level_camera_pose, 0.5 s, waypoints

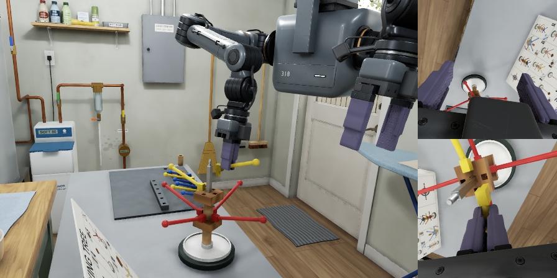R 62 276 814, -12 98 -14, 67 19 72, 8. L 262 116 486, -15 99 -1, -84 -13 -53, 94. Base. Camera 550, 1 24 97, 100 -4 0
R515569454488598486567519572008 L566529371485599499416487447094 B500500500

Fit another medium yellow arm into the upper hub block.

R516572450488598485563519575000 L566529372484599499416486447094
